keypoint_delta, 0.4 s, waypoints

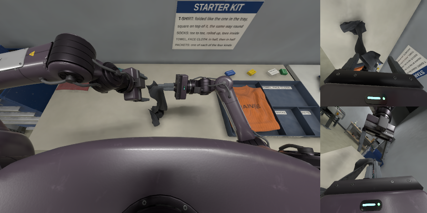R 1 404 307, -100 -3 -3, 1 -77 63, 2. L -66 392 287, 38 82 43, -9 -43 90, 87. Base. Head 0 63. Camera 713, 0 89 45, 100 0 0

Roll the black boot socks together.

R499500500500497504500504498 L439480521502539453496494468 E500500
